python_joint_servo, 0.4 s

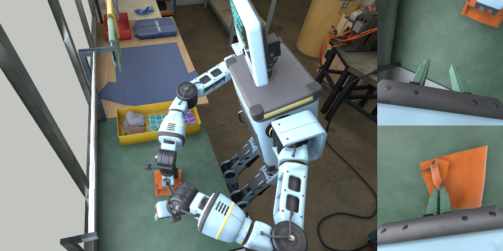R joints 102 -17 -104 52 89 -73 74, 491 147 34, 2 4 -100, -8 -100 -4, 3. L joints 95 67 -73 108 78 -72 -43, 528 337 164, 34 -16 -93, -94 -13 -32, 44. Torso joints 445. Base. Camera 522 714 1086, -14 -65 -75, -98 19 2
right.servo_j([1.782, -0.292, -1.820, 0.901, 1.559, -1.273, 1.296])
right.gripper.move(0.003)
left.servo_j([1.654, 1.168, -1.275, 1.891, 1.366, -1.251, -0.750])
left.gripper.move(0.044)
torso.move(0.445)
base.move(0.000, 0.000, 0.000)

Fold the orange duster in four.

right.servo_j([1.767, -0.287, -1.801, 0.901, 1.556, -1.236, 1.289])
right.gripper.move(0.022)
